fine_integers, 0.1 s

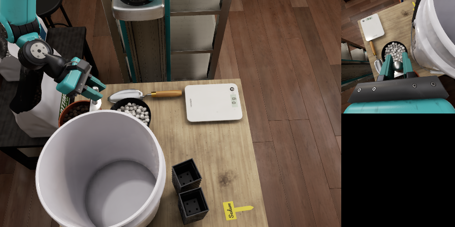R 575 -220 333, 20 69 -69, 97 -23 5, 22. Camera 1023 -28 1048, -46 2 -89, 5 100 -1
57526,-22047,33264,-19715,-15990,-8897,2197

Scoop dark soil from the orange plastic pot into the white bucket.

57469,-22809,31288,-19731,-15979,-8890,79
